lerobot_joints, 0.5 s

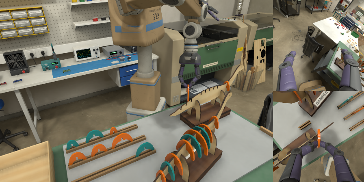R joints 106 39 -126 120 -75 -6 -23, 326 -354 228, 3 -24 -97, -98 -18 2, 0, tips 0 -8 145, 0 8 146. L joints 39 78 -19 142 -59 -21 -123, 425 293 438, 78 -35 -52, -12 -90 43, 126, tips 0 75 146, 0 -74 147. Torso joints 738. Base. Camera 381 -1117 619, -33 81 -49, 94 35 -6
{"right_j1.pos": 105.8, "right_j2.pos": 39.1, "right_j3.pos": -125.9, "right_j4.pos": 119.9, "right_j5.pos": -74.8, "right_j6.pos": -6.5, "right_j7.pos": -23.0, "right_grip.pos": 0, "right_thumb_x.pos": 0.0, "right_thumb_y.pos": -7.6, "right_thumb_z.pos": 144.8, "right_index_x.pos": 0.0, "right_index_y.pos": 8.2, "right_index_z.pos": 146.3, "left_j1.pos": 38.7, "left_j2.pos": 77.8, "left_j3.pos": -18.9, "left_j4.pos": 142.2, "left_j5.pos": -59.4, "left_j6.pos": -21.2, "left_j7.pos": -123.5, "left_grip.pos": 100, "left_thumb_x.pos": 0.0, "left_thumb_y.pos": 74.6, "left_thumb_z.pos": 146.0, "left_index_x.pos": 0.0, "left_index_y.pos": -74.1, "left_index_z.pos": 146.5, "t1.pos": 737.6, "forward.pos": 0.0, "left.pos": 0.0, "turn_left.pos": 0.0}

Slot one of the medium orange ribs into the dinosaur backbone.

{"right_j1.pos": 111.5, "right_j2.pos": 21.7, "right_j3.pos": -126.2, "right_j4.pos": 112.5, "right_j5.pos": -73.4, "right_j6.pos": -1.4, "right_j7.pos": -34.7, "right_grip.pos": 0, "right_thumb_x.pos": 0.0, "right_thumb_y.pos": 14.7, "right_thumb_z.pos": 131.4, "right_index_x.pos": 0.0, "right_index_y.pos": -26.5, "right_index_z.pos": 123.1, "left_j1.pos": 38.5, "left_j2.pos": 77.9, "left_j3.pos": -18.9, "left_j4.pos": 142.3, "left_j5.pos": -59.1, "left_j6.pos": -21.1, "left_j7.pos": -123.5, "left_grip.pos": 100, "left_thumb_x.pos": 0.0, "left_thumb_y.pos": 74.6, "left_thumb_z.pos": 146.0, "left_index_x.pos": 0.0, "left_index_y.pos": -74.1, "left_index_z.pos": 146.5, "t1.pos": 737.9, "forward.pos": 0.0, "left.pos": -0.1, "turn_left.pos": 0.0}
